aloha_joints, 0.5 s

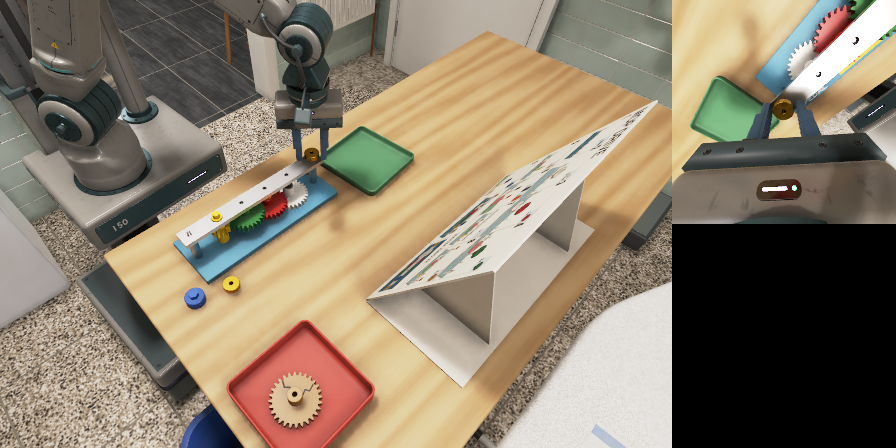R joints -31 16 -1 106 1 58 -105, 455 235 89, 0 1 -100, -70 -71 -1, 34. Torso joints 421. Base. Camera 885 -177 617, -41 47 -78, 74 68 1
[-0.543, 0.281, -0.012, 1.847, 0.014, 1.007, -1.841, 0.31, 0.421, 0.000, 0.000, 0.000]

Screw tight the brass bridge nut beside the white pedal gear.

[-0.481, 0.281, 0.063, 1.848, -0.014, 1.007, -2.459, 0.31, 0.421, 0.000, 0.000, 0.000]
